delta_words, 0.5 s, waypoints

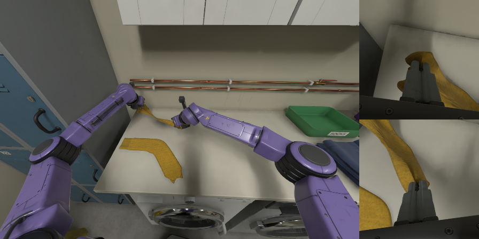R -20 436 500, -37 71 60, 85 0 52, 4. L -251 437 653, 3 78 62, 100 1 -5, 4. Base. Head 11 40. Camera 541, 0 64 77, 100 0 0

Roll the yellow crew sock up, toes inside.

R left 2 up 19 near 64 tipaway 0 open 1 L right 1 up 19 near 64 tipaway 0 open 1 B500500500
